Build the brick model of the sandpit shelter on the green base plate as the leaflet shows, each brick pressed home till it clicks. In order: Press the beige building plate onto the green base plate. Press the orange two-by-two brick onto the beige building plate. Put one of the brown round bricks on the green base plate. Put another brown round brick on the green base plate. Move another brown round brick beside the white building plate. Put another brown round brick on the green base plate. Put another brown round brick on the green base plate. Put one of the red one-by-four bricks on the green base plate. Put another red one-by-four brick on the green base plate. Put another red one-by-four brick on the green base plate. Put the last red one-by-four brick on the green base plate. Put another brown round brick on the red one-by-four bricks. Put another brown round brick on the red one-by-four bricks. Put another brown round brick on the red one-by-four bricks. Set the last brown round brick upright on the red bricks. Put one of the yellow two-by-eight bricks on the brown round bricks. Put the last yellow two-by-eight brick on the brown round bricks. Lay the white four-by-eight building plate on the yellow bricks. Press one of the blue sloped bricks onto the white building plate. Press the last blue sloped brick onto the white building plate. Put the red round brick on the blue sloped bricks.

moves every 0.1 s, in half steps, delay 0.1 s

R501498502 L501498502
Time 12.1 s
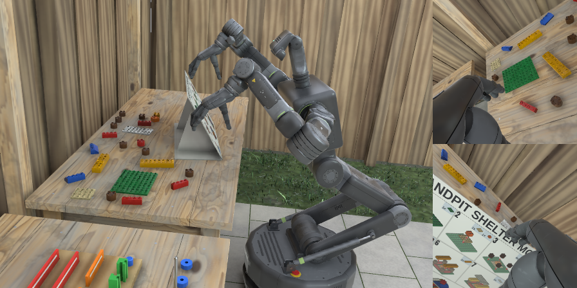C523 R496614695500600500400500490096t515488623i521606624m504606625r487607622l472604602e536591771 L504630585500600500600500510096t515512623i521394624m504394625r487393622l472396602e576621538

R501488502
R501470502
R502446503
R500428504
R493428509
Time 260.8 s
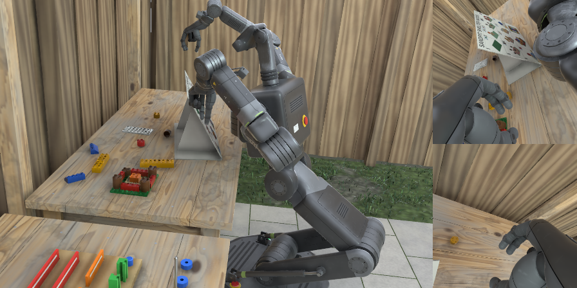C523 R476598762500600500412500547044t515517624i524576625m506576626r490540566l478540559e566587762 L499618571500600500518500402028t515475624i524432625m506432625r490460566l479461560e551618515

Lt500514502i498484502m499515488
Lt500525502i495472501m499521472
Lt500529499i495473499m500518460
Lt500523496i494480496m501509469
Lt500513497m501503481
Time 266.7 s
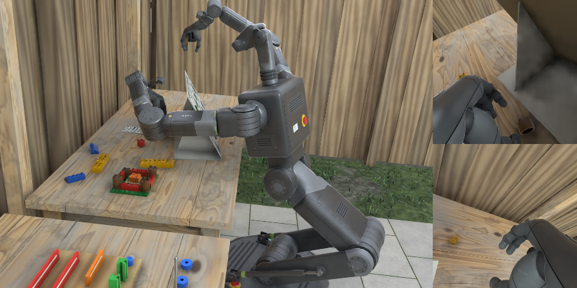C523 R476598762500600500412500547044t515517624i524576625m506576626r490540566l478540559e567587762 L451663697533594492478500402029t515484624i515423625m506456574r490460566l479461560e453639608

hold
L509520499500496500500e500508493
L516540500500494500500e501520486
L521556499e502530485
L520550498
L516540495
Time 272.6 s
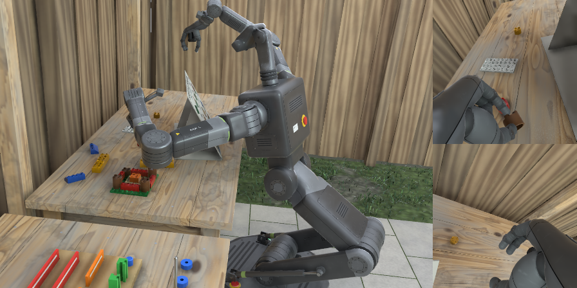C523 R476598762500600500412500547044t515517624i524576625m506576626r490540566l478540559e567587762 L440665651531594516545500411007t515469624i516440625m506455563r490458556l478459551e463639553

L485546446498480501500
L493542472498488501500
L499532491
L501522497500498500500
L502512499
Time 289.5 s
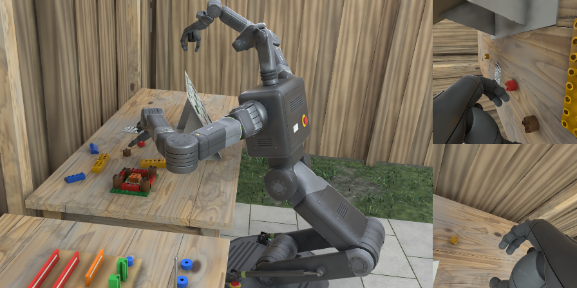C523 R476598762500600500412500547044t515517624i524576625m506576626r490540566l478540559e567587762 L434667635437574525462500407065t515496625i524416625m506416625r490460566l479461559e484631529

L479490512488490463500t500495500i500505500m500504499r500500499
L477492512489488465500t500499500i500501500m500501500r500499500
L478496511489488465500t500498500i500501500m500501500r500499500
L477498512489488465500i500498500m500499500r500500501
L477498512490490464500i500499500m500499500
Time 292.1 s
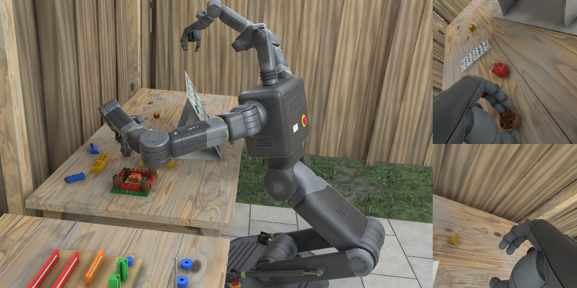C523 R476598762500600500412500547044t515517624i524576625m506576626r490540566l478540559e567587762 L422681640500600500482500402030t515477625i524432625m506432625r490460566l479461559e462641556

Lt500499500i500501500m500501500
Lt501490497i499504498m500504498r500500499l500500499
L502494499t502480494i499508497m500507496r500500497l500500497
L502478499t502475492i498512496m500511495
L503460493r500500497l501500497
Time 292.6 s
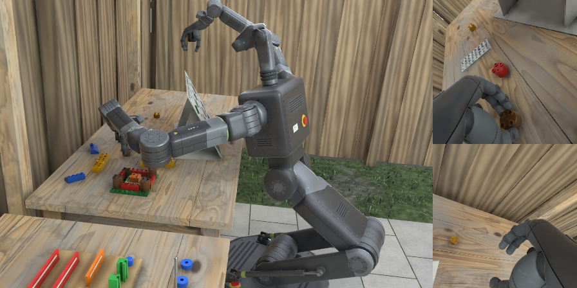C523 R476598762500600500412500547044t515517624i524576625m506576626r490540566l478540559e567587762 L422681640500600500482500402025t515474624i524434625m506435625r490460565l479461558e462641556

L509444472500494500500i498513496r500500497
L513440443500488500500r500500497l501499498
L517444415500484500500r500500497l500500498
L518456401500482500500
L520468393500480500500r500499497l500500498
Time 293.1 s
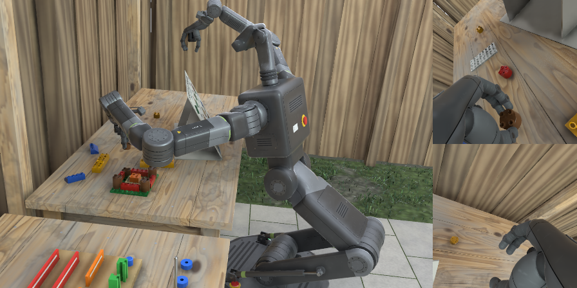C523 R476598762500600500412500547044t515517624i524576625m506576626r490540566l478540559e567587762 L424669631500600500488500401024t515474624i524435625m506435625r491460560l479460554e466636549

L521478390500478500500
L524490391500478500500
L522500392499478498500r499499499l500499499
L518514408499482498500
L514524429500486500500
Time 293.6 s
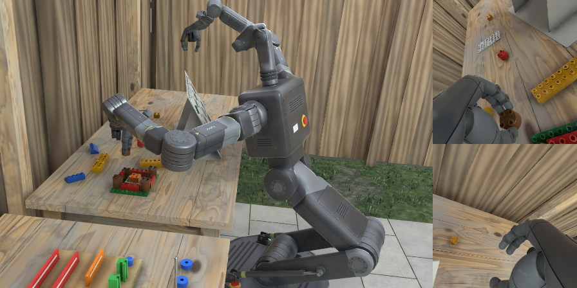C523 R476598762500600500412500547044t515517624i524576625m506576626r490540566l478540559e567587762 L429665605499600500506500400024t515474624i524435625m506435625r490459557l479460552e484629529

L509530457500492500500r500499499l500499499
L506526478
L503514493
L502504499
hold
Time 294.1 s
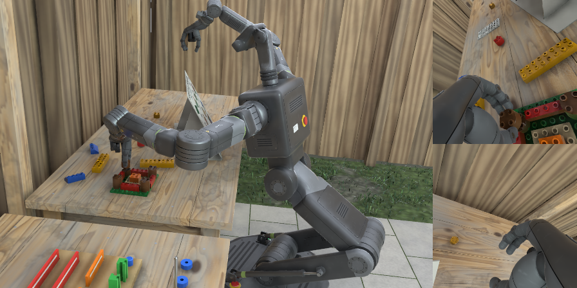C523 R476598762500600500412500547044t515517624i524576625m506576626r490540566l478540559e567587762 L430671594500600500513500401024t515474624i524435625m506435625r490458556l478458551e492625524

hold
L504502500500496500500
L505506501500492500500
L504508500
L503506501
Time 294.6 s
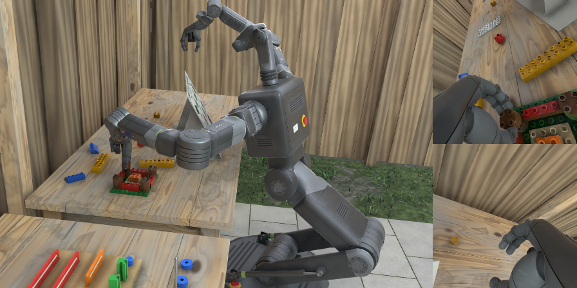C523 R476598762500600500412500547044t515517624i524576625m506576626r490540566l478540559e567587762 L431672594500600500516500401024t515474624i524435625m506435625r490458556l478458551e493625523

L501506502
L501508502
L503512501
L503516501
L503520501
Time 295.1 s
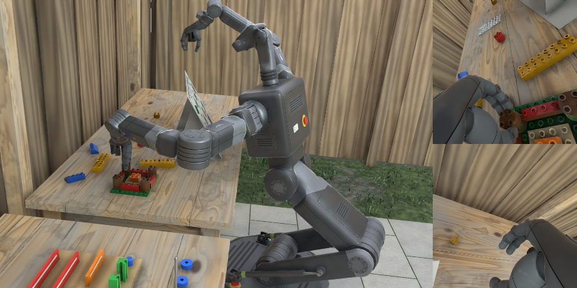C523 R476598762500600500412500547044t515517624i524576625m506576626r490540566l478540559e567587762 L431674594500600500516500401024t515474624i524435625m506435624r490458556l478458551e493625523

L502524499
L502522499
hold
hold
hold
L502508499t502488497i499506499m500505499
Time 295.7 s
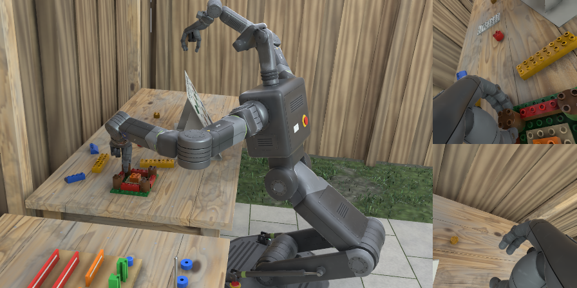C523 R476598762500600500412500547044t515517624i524576625m506576626r490540566l478540559e566587762 L431676594499600501516501401024t515474624i524436625m506436624r490458556l478458551e493625523

L502502499t499500500i500501500m500501500
L502500499t500501500i500499500m500499500
L503498498t500501500i500498500m500498500
L503486498t500501500i500498500m500498500
L505470501t500502500i500498500m500497500
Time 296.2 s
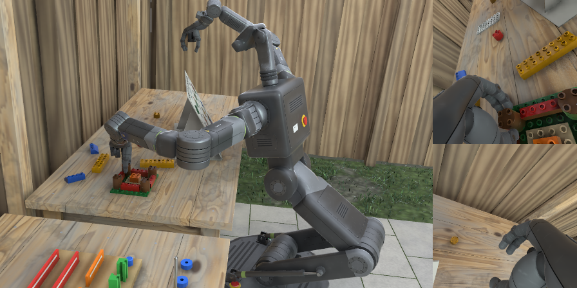C523 R476598762500600500412500547044t515517624i524576625m506576626r490540566l478540559e566587762 L431676594500600500516500401029t515477624i524433625m506433624r490458556l478458551e493625523

L514452512t500508500i500491500m500491500r500500503l500501503
L527446526500502500500t500512500i500486500m500486501r500501504
L546450547500504500500t500509500r500503504l501502506
L562464565500504500500r500501505
L574482577500506500500m500498500r500500504l500500503
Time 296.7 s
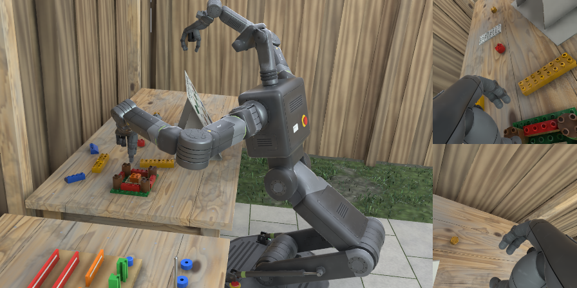C523 R476598762500600500412500547044t515517624i524576625m506576626r490540566l478540559e567587762 L437666600500600500515500401053t515488624i524419625m506419625r490460561l479460556e493624523

L576496581500506500500m500499500r500499503l500500502
L572510574500506500500i499499500r500500502l500500502
L561520564500504500500r500500502
L544528543
L528530528r500500501
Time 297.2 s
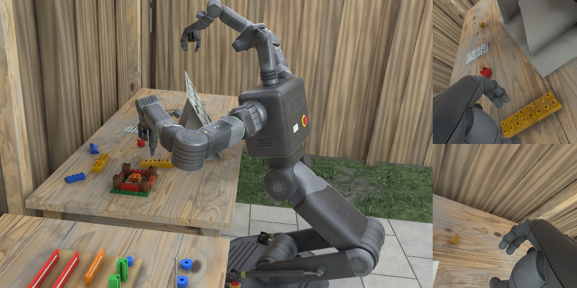C523 R476598762500600500412500547044t515517624i524576625m506576626r490540566l478540559e567587762 L453667617500600500511500401056t515489624i523418625m507418625r490459565l478460559e490626525

L513520511
hold
hold
hold
L502518499t500495500i500505500m500505500
L503538501
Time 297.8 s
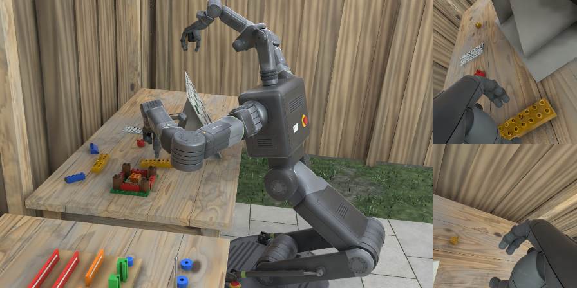C523 R476598762500600500412500547044t515517624i524576625m506576626r490540566l478540559e567587762 L455671620500600500510500401056t515489624i523418625m507418625r490460566l478460559e489627526

L503548501t500495500i500505500m500505500
L501538502t500496500i500505500m500505500
L500526500t500496500m500505500
L502514499t500496500i500504500m500505500
L502506499t500496500i500504500m500505500
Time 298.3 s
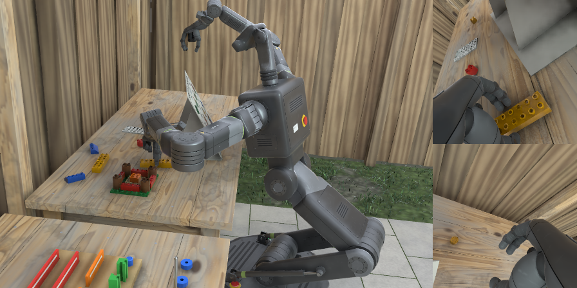C523 R476598762500600500412500547044t515517624i524576625m506576626r490540566l478540559e567587762 L455680620500600500511500401041t515482624i523426625m506426625r490460566l478460559e489628526

Lt500496500i500504500m500505500
Lt500496500i500504500m500505500
Lt500496500i500504500m500505500
Lt500501500i500504500m499500500
Li500504500m500499500
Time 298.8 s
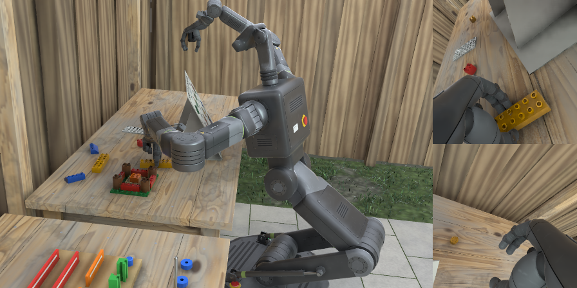C523 R476598762500600500412500547044t515517624i524576625m506576626r490540566l478540559e567587762 L455681620500600500510500401030t515477624i523432625m507433626r490460566l478460559e489628526

Lt500498500i500499500m500501500
L502494499t501484497i500504499m500507498r500500499l501500499
L502480499t502473492i499510497m499513495r500500497l500500497
L501460497500502500500t503467488i498516495m499516493l501500497
L496436486500504500500t503469489m499517493r500500497
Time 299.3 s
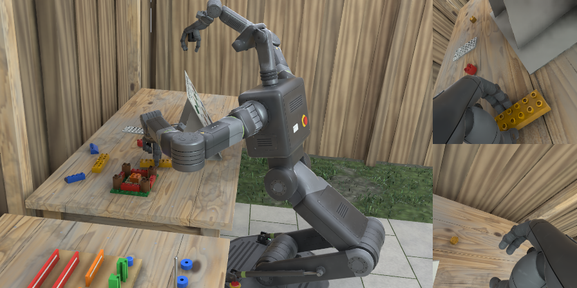C523 R476598762500600500412500547044t515517624i524576625m506576626r490540566l478540559e567587762 L455680619500600500511500401027t515475624i524433625m506433625r490460564l479460558e489628526

L489424469500508500500i498517495m500518493r500500497l501499498
L477422446500512500500l500500498
L469434428500516500500m500517493r500500497l500500498
L461452411500520500500t503468488i498515495l500500498
L459472408500522500500r500499497l500499498e519494489
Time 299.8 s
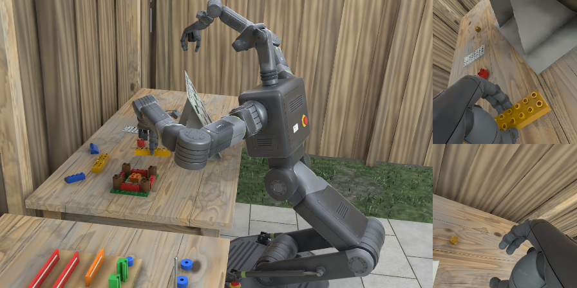C523 R476598762500600500412500547044t515517624i524576625m506576626r490540566l478540559e567587762 L451664610500600500503500400026t515475624i524434625m507434625r490460560l479460554e493624523

L464500419500520500500e511500491
L473522439500514500500e507504496
L485528463498508501500r499499498l500499498
L496528481497504499500
hold
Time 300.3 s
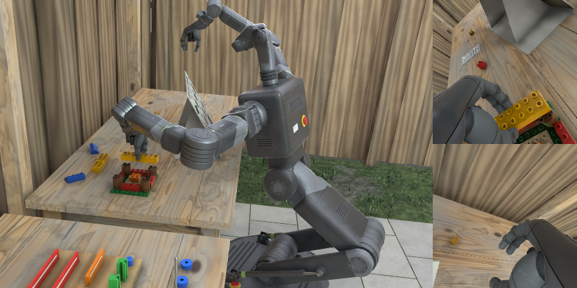C523 R476598761500600500412500547044t515517624i524576625m506576626r490540566l478540559e567587762 L443664593500600501489501401025t515475624i524434625m507434625r490459557l479459552e497623521

hold
L501498502
hold
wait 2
L503502501501502502500
L501506502
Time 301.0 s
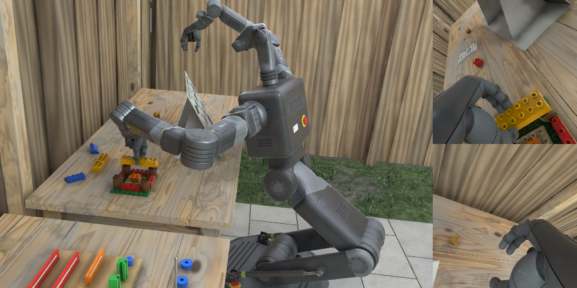C523 R476598762500600500412500547044t515517624i524576625m506576626r490540566l478540559e567587762 L443667593500600500489500401025t515475624i524434625m507434625r490458556l478458551e496623521

L501508502
L503508501
L503506501
L503508501
L503512501
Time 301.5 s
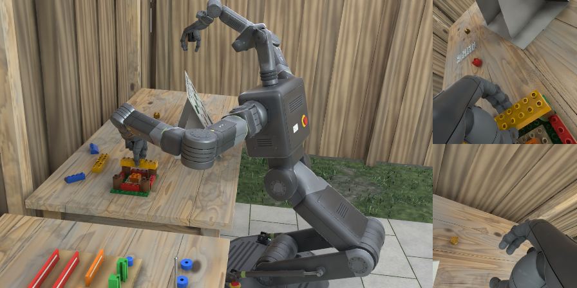C523 R476598762500600500412500547044t515517624i524576625m506576626r490540566l478540559e567587762 L442669593500600500488500401025t515475624i524434625m507434625r490458556l478458551e497623521

L503518501
L502524499
L502530499499502498500
L502528499
hold
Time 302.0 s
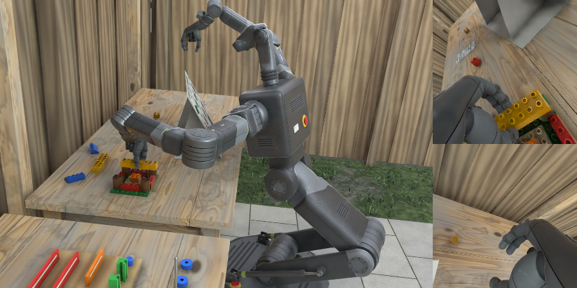C523 R476598762500600500412500547044t515517624i524576625m506576626r490540566l478540559e566587762 L443671593499600501487501401025t515475624i523435625m507435625r490458556l478458551e496623521

hold
L501510497t502475492i499510497m499511496r500499500
L501504497t501491498i500504499m499504499
L501502497t500501500i500499500m500499500r500501500
L502498499t500501500r500501500
L503488498t500502500i500499500m500499500
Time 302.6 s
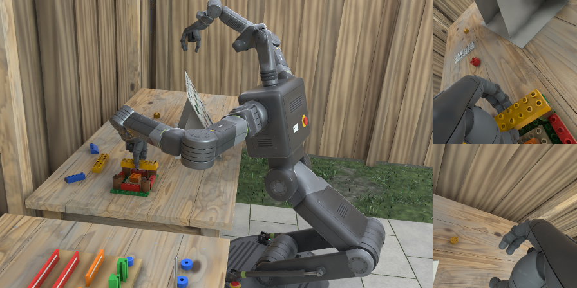C523 R476598762500600500412500547044t515517624i524576625m506576626r490540566l478540559e566587762 L442671593500600500487500401029t515477624i524433625m507434625r490458556l478458551e496624521

L502472499500498500500t500502500i500498500m500498500
L495456503500490500500t500504500i500494500m500494500r500500501l500501501
L487448510500480500500t500509500i500489500m500488500r500501504l500501503
L477454516500468500500t500510500i500488500m499487500r500499505l500501503
L471464517500462500500t500507500i500491500r500501506l501501505
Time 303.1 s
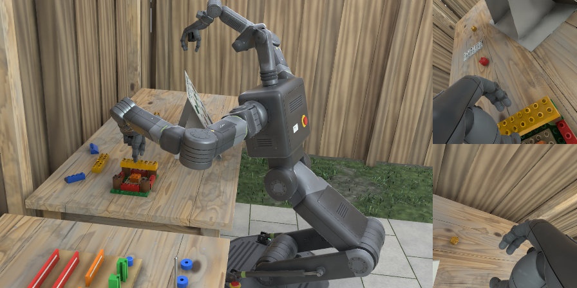C523 R476598762500600500412500547044t515517624i524576625m506576626r490540566l478540559e567587762 L441663594500600500496500400045t515484624i524424625m507424625r490459558l478459553e496624522

L466476518500458500500t500503500
L466480518500458500500r500502503l500500503
L467486519501458502500r500500502l500500502
L467488519501458502500r500500502
L467492519498456501500t500499500l500500501
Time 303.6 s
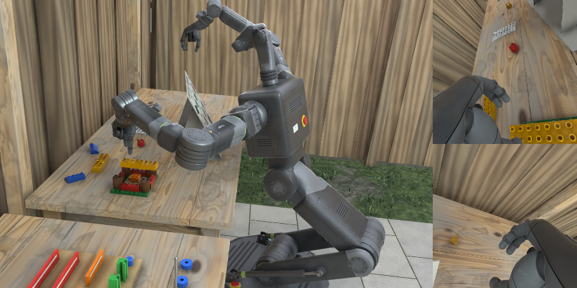C523 R476598762500600500412500547044t515517624i524576625m506576626r490540566l478540559e567587762 L432658598500600500530500405056t515489624i524418625m506418625r490460564l478460558e493624523

L467494519500456500500r500500501l500500501
L469494518500458500500
L467496519500458500500
L467498519498458501500l501501501
L467500519499456503500
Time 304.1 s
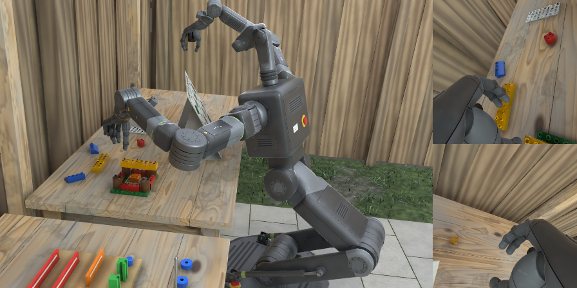C523 R476598762500600500412500547044t515517624i524576625m506576626r490540566l478540559e567587762 L424657603501600500562500421056t515489624i524418625m506418625r490460566l478460559e488626526

L469500518501458502500
L469502518500458500500
L467506519500458500500e465508528
L467508519500456500500
L466510518500456500500
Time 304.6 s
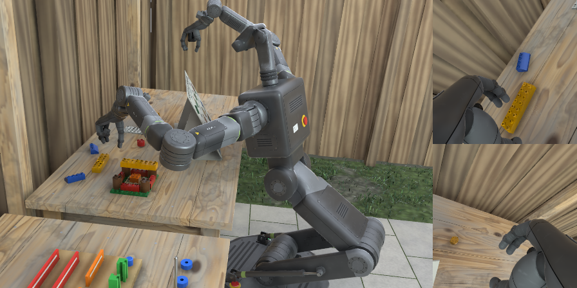C523 R476598762500600500412500547044t515517624i524576625m506576626r490540566l478540559e567587762 L415659607500600500585500448056t515489624i524418625m506418625r490460566l479461560e481629531

L467512519500456500500
L467516519498458501500
L469520518498458501500
L470526516500460500500
L473532514500464500500
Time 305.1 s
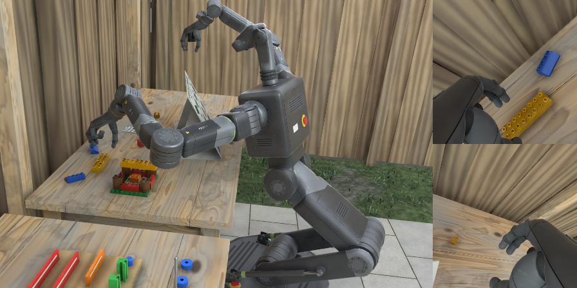C523 R476598762500600500412500547044t515517624i524576625m506576626r490540566l478540559e567587762 L407663612500600500598500481056t515489624i524418625m506418625r490460566l479461560e472633540

L481536511500474500500
L489538509498484501500
L496524505500492500500
L500510500
L502498499501500502500
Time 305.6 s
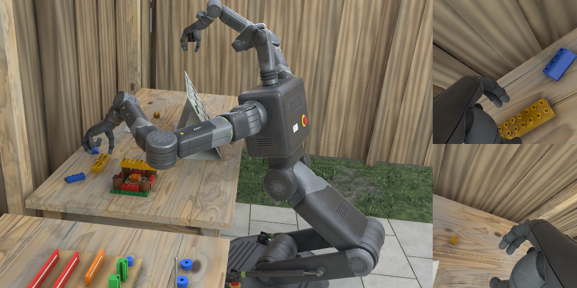C523 R476598762500600500412500547044t515517624i524576625m506576626r490540566l478540559e567587762 L403671614501600500600499498056t515489624i524418625m506418625r490460566l479461560e468636546

hold
hold
L502518499t500495500i500505500m500505500
L502536499
L502546499t500495500i500505500
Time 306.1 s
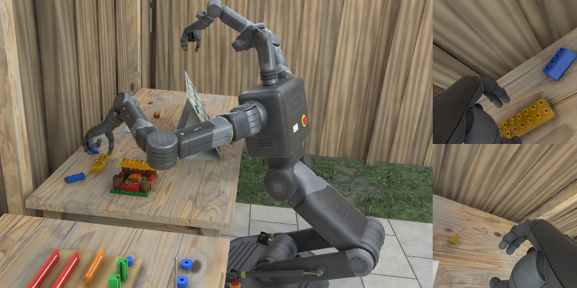C523 R476598762500600500412500547044t515517624i524576625m506576626r490540566l478540559e567587762 L403673614500600500600500497051t515486624i524421625m506420625r490460566l479461560e468637545

L502538499t500496500i500505500m500504500
L502526499t500496500m500504500
L502514499t500496500i500504500m500504500
L502504499t500496500i500504500m500504500
Lt500496500i500504500m500504500
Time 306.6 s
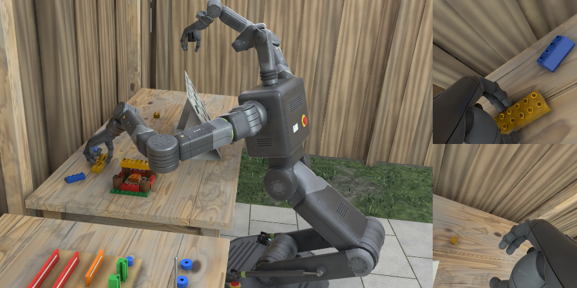C523 R476598762500600500412500547044t515517624i524576625m506576626r490540566l478540559e567587762 L403681614500600500600500497038t516480624i524427625m506427625r490460566l479461560e469639545

L503498501t499496500i500504500m500504500
Lt499496500i500504500m500504500
Lt500496500i500504500m500504500
Lt500501500i500499500m500504500
Lt501493498i500502499m500502499
